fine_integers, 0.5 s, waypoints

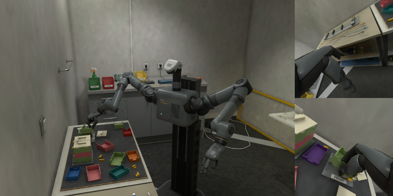R 470 -490 951, 7 -7 -99, 70 -70 10, 0, tips 17 40 122, 24 55 124, 6 53 124, -14 43 57. L 421 467 975, 0 0 -100, -100 9 0, 96, tips 17 13 122, 29 -106 123, 6 -107 125, -13 -40 67. Base. Camera 1412 898 1681, -72 -63 -29, -65 76 -1
47017,-48986,95090,28146,11629,589,0,1719,3993,12238,2419,5482,12431,560,5300,12441,-1358,4311,5674,42111,46718,97550,-21217,23128,53,9600,1689,1299,12184,2906,-10599,12348,560,-10692,12458,-1308,-3994,6667,0,0,0

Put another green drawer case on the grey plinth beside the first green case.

49873,-49233,94610,29992,2917,62,69,2121,6729,10922,2322,3712,11619,560,3794,11567,-1349,4320,5677,42119,46703,97564,-21220,23130,51,9600,1693,1265,12196,2906,-10599,12348,560,-10693,12458,-1300,-3995,6656,1,0,1
